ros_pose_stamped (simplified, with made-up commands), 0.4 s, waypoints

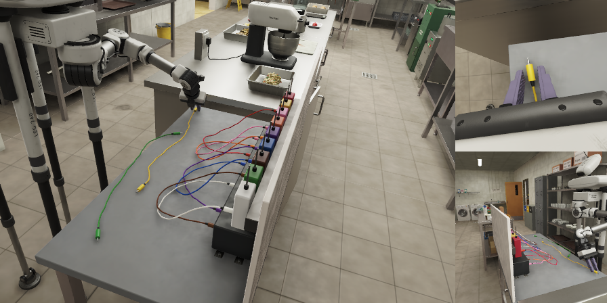R 469 445 20, -8 56 -83, 99 11 -2, 23. Base. Camera 1002 -885 717, -22 81 -55, 95 31 9
pose: {position: {x: 0.4691, y: 0.4445, z: 0.0199}, orientation: {x: -0.638, y: -0.712, z: -0.189, w: 0.225}}
gripper: {position: 0.0229}
base: {forward: 0.0000, left: 0.0000, turn_left: 0.000}

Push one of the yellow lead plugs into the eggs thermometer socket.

pose: {position: {x: 0.4691, y: 0.4461, z: 0.0161}, orientation: {x: -0.641, y: -0.709, z: -0.191, w: 0.224}}
gripper: {position: 0.0000}
base: {forward: 0.0004, left: 0.0005, turn_left: 0.000}
